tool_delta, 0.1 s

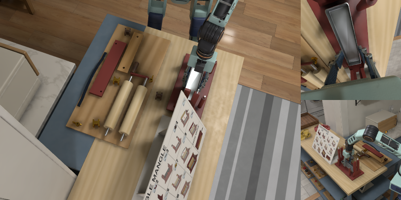R 236 1045 552, -6 98 -20, 94 -1 -33, 55. Base. Camera 1108, 5 91 41, 100 -5 0

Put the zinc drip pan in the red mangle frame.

R499502510500499500489
